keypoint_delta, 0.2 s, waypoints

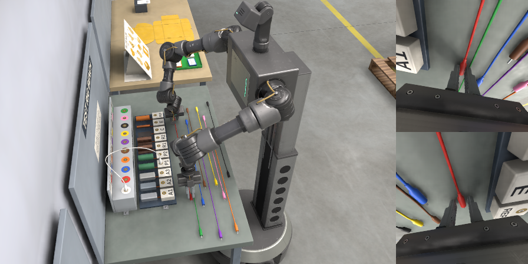R -169 1478 1711, -8 90 43, -98 0 -19, 26. L -61 1474 1130, 6 96 -29, 98 0 18, 12. Base. Camera 1494, -1 68 73, 100 2 0

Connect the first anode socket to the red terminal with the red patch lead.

R500501501477500495522500503 L500502500488500498512500502 B500500500
